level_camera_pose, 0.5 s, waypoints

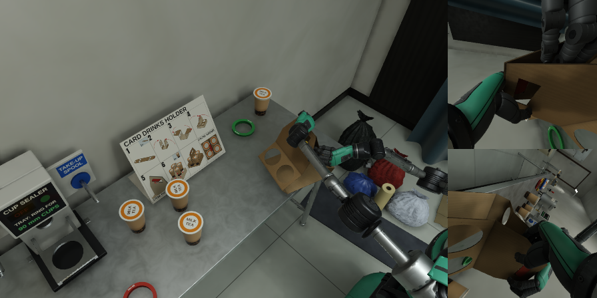R 386 1042 883, -70 22 68, -65 20 -73, 18, tips 15 30 124, 21 63 125, 4 63 125, -12 64 121, -28 66 109. L 314 1005 980, -24 72 65, -82 21 -53, 40, tips 15 -19 124, 21 -74 125, 4 -75 125, -13 -75 122, -27 -77 109. Base. Camera 1233, 1 76 65, 100 -1 0
R596760471430522568435520427018t500500500i500500500m500500500r500500500l500500500 L578751495476572565418521447040t500500500i500500500m500500500r500500500l500500500 B500500500

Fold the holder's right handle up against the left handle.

R611760457430522568435520427018t500501500 L577758493469573560417510445040t499500500
